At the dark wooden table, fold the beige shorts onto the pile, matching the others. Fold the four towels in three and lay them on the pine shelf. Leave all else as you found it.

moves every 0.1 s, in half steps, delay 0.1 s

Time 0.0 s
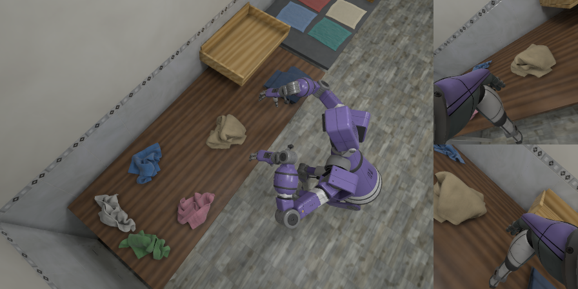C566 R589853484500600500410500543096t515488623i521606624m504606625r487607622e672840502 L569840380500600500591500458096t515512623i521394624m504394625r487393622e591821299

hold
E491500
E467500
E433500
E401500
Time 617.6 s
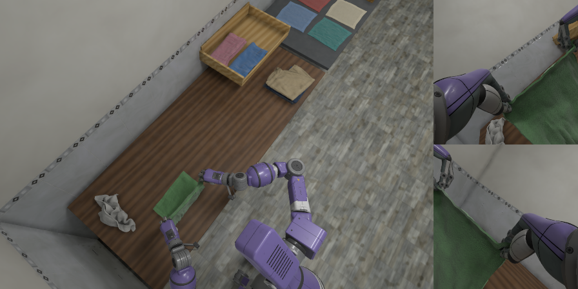C566 R486830347449585515418447524000t513538624i522548625m503550626r487547622e602810356 L447827295473585546542553427000t514461625i522451625m506450626r488454622e475845196

R528534478497500490500 L528536478491500495500
R528534478497500490500 L528534478489500493500
R528534478496498488500e514498499 L528534478489500493500
R528534478497498487500e513494500 L528536478489500493500
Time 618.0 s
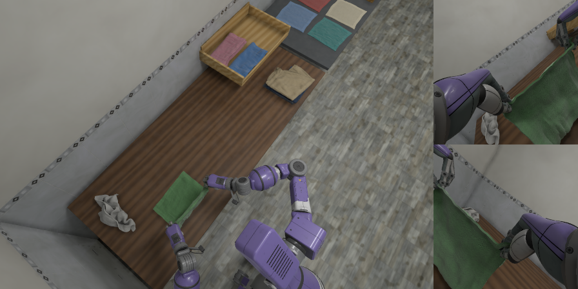C566 R493838341457589512414455525000t513538624i522548625m503550626r487547622e606812355 L454836289478589539545545423000t514461625i522451625m506450626r488454622e478848190

R530534479499500488500 L528536478491500495500
R527534479497500490500 L528534478491500495500
R528534478496500488500 L528534478488502494500
R528534478496500488500 L528534478488500494500
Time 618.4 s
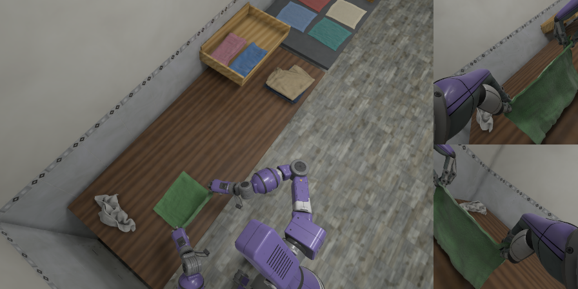C566 R500846336465593510411463526000t513538624i522548625m503550626r487547622e609812355 L461844284481593532546537420000t514461625i522451625m506450626r488454622e480850186

R528536478497500490500 L530536479489500493500
R530534479497500490500 L530534479491500495500
R530534479497500487500 L528534478491500495500
R528534478497500487500 L528536478488500494500
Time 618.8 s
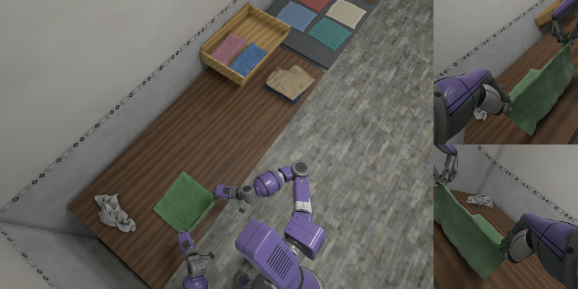C566 R506854331472596508408471527000t513538624i522548625m503550626r487547622e611814354 L468852279486596526548529417000t514461625i522451625m506450626r488454622e483851182

R527536476497500490500 L528536478488500494500
R528536478497498490500 L528534478491500495500
R530534479497498490500 L528534478491500495500
R525530480497500490500 L525532480491500495500
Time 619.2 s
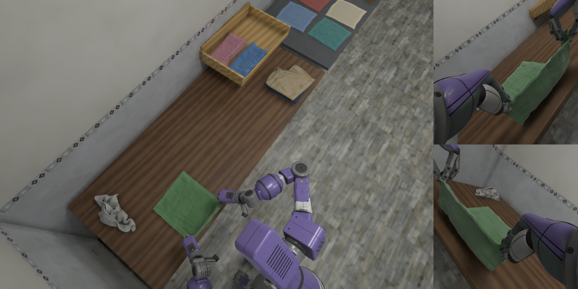C566 R513862326480598505406479527000t513538624i522548625m503550626r487547622e612816354 L474860274490598518549521415000t514461625i522451625m506450626r488454622e486853178

R516520488 L514520486
L503508495
hold
hold
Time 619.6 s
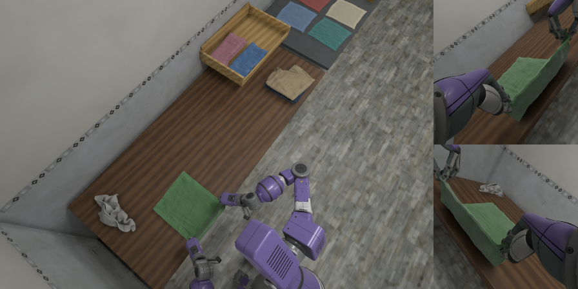C566 R515864324483598505405482527000t513538624i522548625m503550626r487547622e612817353 L477863272491598516549518415000t514461625i522451625m506450626r488454622e487853176

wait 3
R489502511499500496500e488492504 L486502511496500498500
R477504523498500494500e479490506 L475504523493500498500
R471506528498500494500 L471506528493500498500
R473506527499500496500 L471506528496500498500
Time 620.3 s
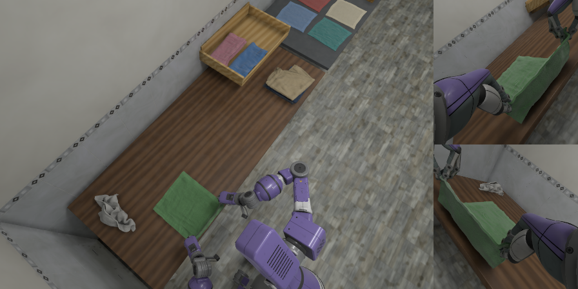C566 R512865327486599503405485528000t513538624i522548625m503550626r487547622e609816354 L474863275493599513550515414000t514461625i522451625m506450626r488454622e485853182

R474502525499500496500 L471504525496500498500
R474504525499500493500 L471506525495500497500
R473508527499500493500 L470510526493500498500
R471512525499500493500 L467512526492500496500
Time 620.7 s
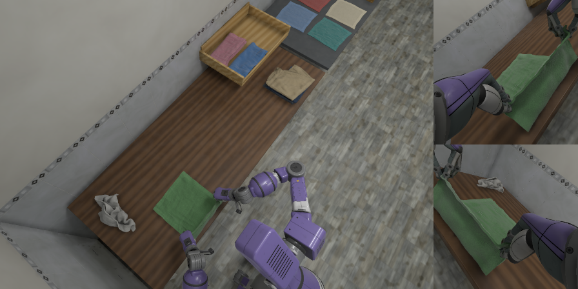C566 R508866331490599503404490528000t513538624i522548625m503550626r487547622e605816355 L469865280495599510550511414000t514461625i522451625m506450627r488454622e483853187

R470514524498500491500 L467512526492500496500
R470514524498500491500 L469514525492500496500
R473514524497498492500 L467514523492500496500
R473514524497498492500 L467514523493500495500
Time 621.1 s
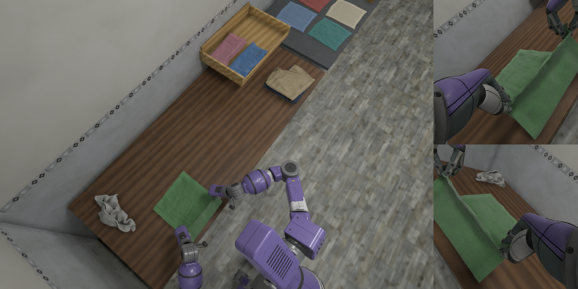C566 R501870337497600501404497528000t513538624i522548625m503550626r487547622e596817355 L461868286499600503550503413000t514461625i522451625m506449627r488454622e480852196

R473516524498500491500 L472518522495500497500
R475520520499500493500 L475522520493500498500
R476522519499500493500 L475522517493500498500
R476522519499500493500e469498496 L475522517493500498500
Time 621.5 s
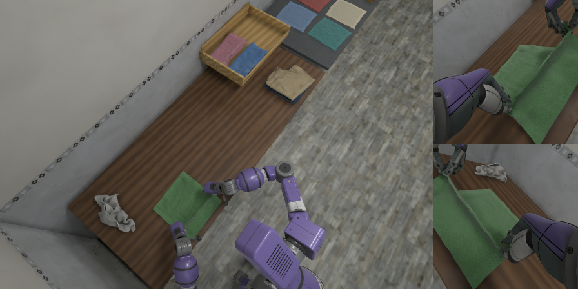C566 R496873340502600499404503527000t513538624i522548625m503550626r487547622e591818354 L457872289502600498550498413000t514461625i522451625m506449627r488454622e479851201

R478520520498500494500 L475524517493500498500
R478522520498500494500 L476524519493500498500
R481522518499500496500 L480522516496500498500
R484520515500500497500 L481522512496500498500
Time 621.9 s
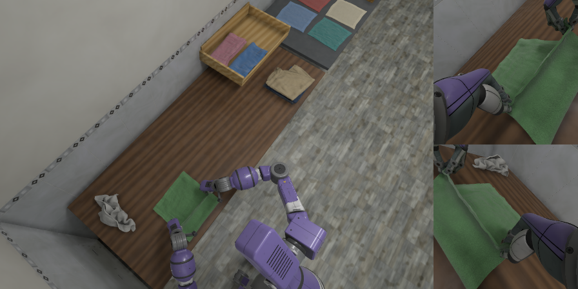C566 R492878344508600497404508527000t513538624i522548625m503550626r487547622e585818353 L452877293504600493550492414000t514461625i522451625m506449627r488454622e479850206

R486518511500500497500 L485522510
R486520511499500496500 L483522511497500500500
R486520514 L483520511497500500500
R486520514500500497500 L483522511497500500500
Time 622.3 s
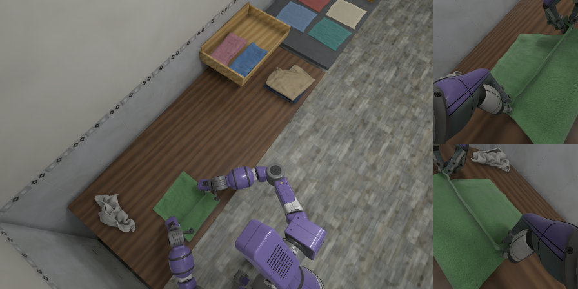C566 R488883346511599496404512527000t513538624i522548625m503550626r487547622e579820351 L448883296506599490550489414000t514461625i522451625m506449627r488454622e479850211

R487520513500500497500 L483520511497500500500
R487518513500500497500 L485520510497500500500
R492510509 L489512506
R497502505 L494504502
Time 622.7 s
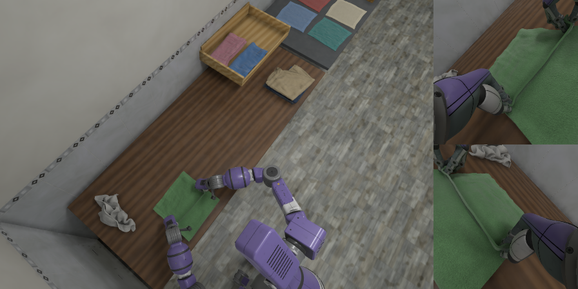C566 R485887349513599496405514527000t513538624i522548625m503550626r487547622e576822350 L446887298507599489549487414000t514461625i522451625m506449627r488454622e479850214

R500500503500500500500
hold
Rt506530486 Lr500499500
Rt504521492i498491496m501497497r500506501 Lt504477489i498509495m498506495r499494500
R498498504t503501498i499508500m501511500r499513501 Lt502499497i499492500m498490500r500487501
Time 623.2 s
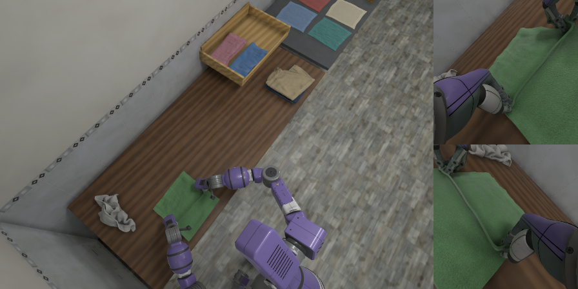C566 R485887349513599496405514527000t513538624i522548625m503550626r487547622e576822350 L446887298507599489549487414000t514461625i522451625m506449627r488453622e479850214

Rt502487501i500518501m501518500r500521500 Lt501515499i500480500m498483498r500480501
Rt501483501i499519501r500515499 Lt502518500i500482501r500482500
Rt500484501i499517499m500512500r501508499 L498500501t501518501i500484500m500488499r500488499
Rt500494500i499508499m500505500r501506500 Lt500507500i500494500m500495500
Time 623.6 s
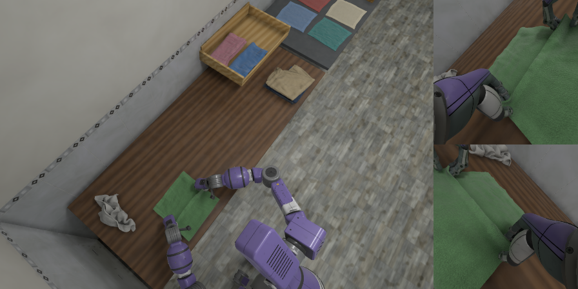C566 R485887349513599496405514527020t515529624i522563626m504566626r487565622e576822350 L445887298507599488550487414021t515471624i521435626m504434625r487435623e479850214

hold
Ri500499500r500503500 Lt500499500i500501500
hold
hold
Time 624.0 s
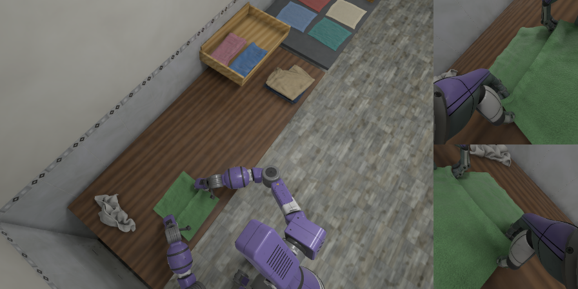C566 R485887349513599496405514527032t515523624i521570625m504570625r487571622e575822350 L445887298506599489549487414032t515477624i521430625m504429625r487429622e479850214

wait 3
L498500501
hold
R498500501
L500498500
hold
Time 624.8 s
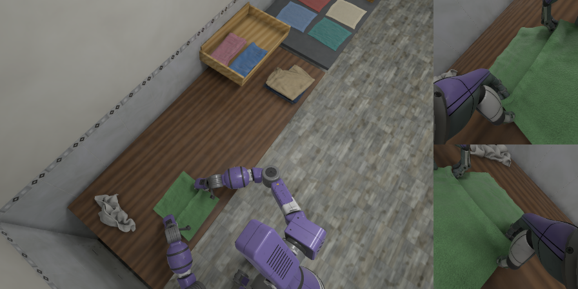C566 R485887349513599496405514527032t515523624i521570625m504570625r487571622e575822350 L445887298506599489549487414032t515477624i521430625m504429625r487429622e479850214

hold
hold
R497488502501500502500t500495500i500506500m500506500r500506500 L497490502t500506500i500494500m500494500r500494500
R495478504501500504500t500491500i500509500m500509500r500509500 L495478504503500500500t500509500i500491500m500491500r500491500
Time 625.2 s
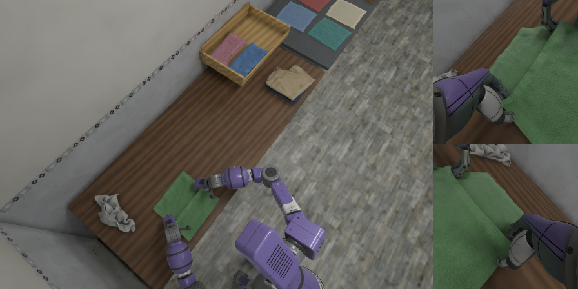C566 R484886350513599496405513527034t515522624i521571625m504572626r487572622e575821350 L445886298506599488550487414034t515478624i521429626m504428625r487428622e479849214

R495474507501500504500t500492500 L494472505504500502500
R497476505501500504500 L492476503504500502500
R494474505501500504500 L494476505504500502500
R491476507501502504500 L492476506504498502500
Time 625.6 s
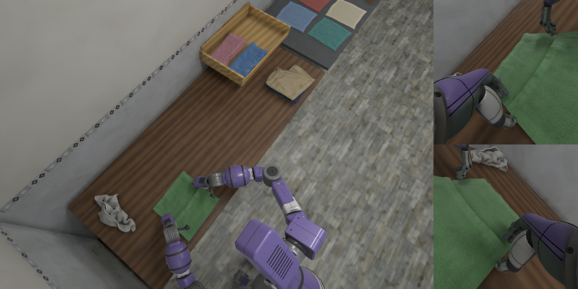C566 R483881351510599497404510527049t515515624i521579625m504579626r487579622e576820351 L443881299505599491550490414050t515486624i521421626m504420625r487421622e478848214

R478484520502510506500 L480482516505490503500
R463492534502518506500e471494492 L464490528507482505500
R457496539504522505500 L458496533507478505500
R453496540505522506500 L458496533505476506500
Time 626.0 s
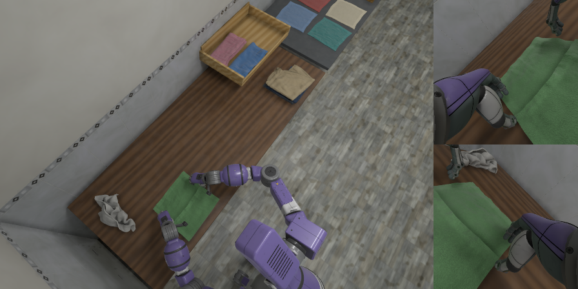C566 R477878356505600497407506536050t515514624i521579625m504579626r487580622e573819350 L438878304503600496558495419050t515486624i521421626m504420625r487420622e477846218

R454494539503522508500 L460496534505478506500
R457496539503522508500 L460498534507480505500
R460510537504514505500 L459510532504486502500
R462524533501506502500 L461522531501494502500
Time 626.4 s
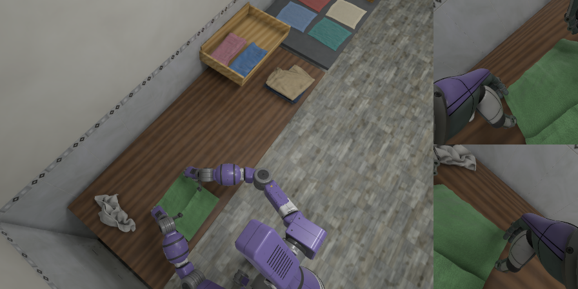C566 R466878366500600500414501551050t515514624i521579625m504579626r487580622e561820345 L427878312501600500571500429050t515486624i521421626m504420625r487420622e478842229

R462530530 L462528530
R467528529501502502500 L465528527501498502500
R481518518 L480518516
R494506505
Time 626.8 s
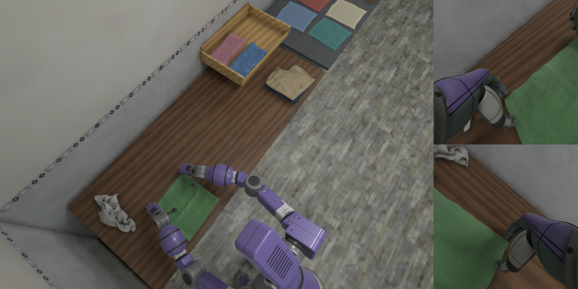C566 R460884371500600499415500553050t515514624i521579625m504579626r487580622e551822337 L420884318500600500572500430050t515486624i521421626m504420625r487420622e479837238

hold
hold
R497520505499500498500 L497520500497500500500
R493536508498500497500 L497536502496500498500
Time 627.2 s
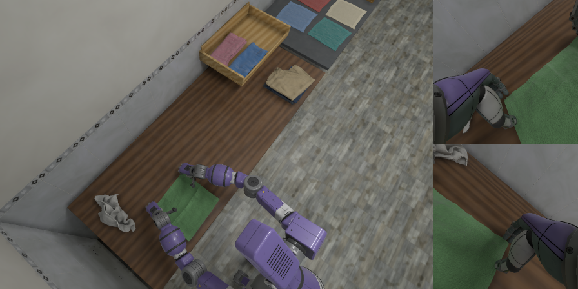C566 R459884371500600500415500553050t515514624i521579625m504579626r487580622e551822337 L420884318500600500572500430050t515486624i521421626m504420625r487420622e479837238

R495532504 L498532504
R498516501 L498516501
R500510500 L500510500
R500510500 L500510500
